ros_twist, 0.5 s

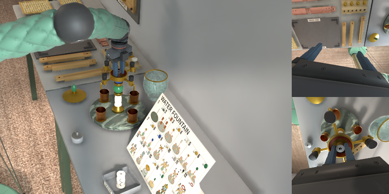R 733 78 231, 0 0 -100, 80 60 0, 26. L 519 636 477, 0 0 -100, 0 -100 0, 110. Base. Camera 631 -1426 1185, 12 80 -58, 99 -11 5

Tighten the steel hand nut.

right_twist: {linear: {x: 0.000, y: 0.000, z: 0.000}, angular: {x: 0.00, y: 0.00, z: -0.74}}
right_gripper: {position: 0.000}
left_twist: {linear: {x: 0.000, y: 0.001, z: 0.000}, angular: {x: 0.00, y: 0.00, z: 0.00}}
left_gripper: {position: 0.110}
cmd_vel: {linear: {x: 0.000, y: 0.000}, angular: {z: 0.000}}
